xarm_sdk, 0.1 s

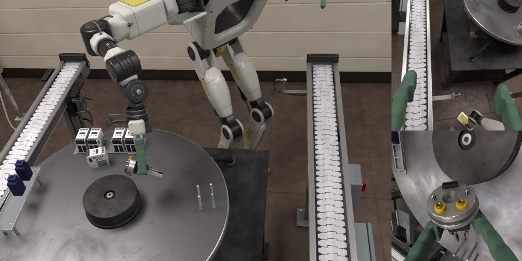R 532 -786 151, 41 -30 -86, -77 40 -50, 37. L 395 55 356, 28 -62 -73, -85 -51 11, 124. Camera 1493 -1121 1203, -64 36 -68, 58 81 -11
right.set_servo_cartesian([531.6, -786.3, 150.8, -150.1, -3.9, -119.5])
right.set_gripper_position(254)
left.set_servo_cartesian([394.9, 55.1, 355.8, 171.6, -42.3, -53.5])
left.set_gripper_position(850)

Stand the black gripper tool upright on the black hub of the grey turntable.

right.set_servo_cartesian([521.4, -798.2, 169.1, -146.0, -13.7, -109.1])
right.set_gripper_position(187)
left.set_servo_cartesian([394.7, 55.5, 355.8, 171.7, -42.4, -53.5])
